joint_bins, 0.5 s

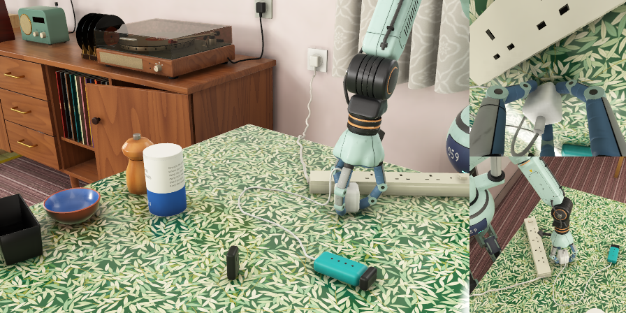R joints -29 32 102 -19 32 -58, 438 240 17, 11 -3 -99, -20 98 -5, 41, tips 0 -28 146, 20 11 143, -31 17 147. Torso joints 146. Camera 844 1120 511, -18 -91 -38, -98 21 -3

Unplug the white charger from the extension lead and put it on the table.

131 114 114 160 165 96 181 128 103 129 152 142 131 112 137 128 128
